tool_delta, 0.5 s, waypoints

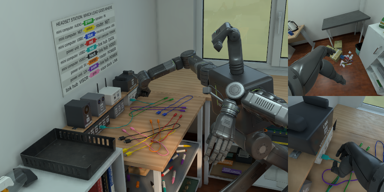R -87 850 2043, -43 90 11, 44 10 89, 7, tips 18 31 106, 18 63 108, 6 44 74, -10 40 66, -21 39 60. L 191 636 1025, -40 91 8, 19 0 98, 96, tips 15 12 123, 21 -106 124, 4 -106 125, -13 -107 122, -28 -104 102. Base. Camera 907, -2 38 92, 100 6 0

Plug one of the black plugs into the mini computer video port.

R425319458513480450501t500500500i500500500m500499500r500500499l500500500 L500500500500500500500m500500500
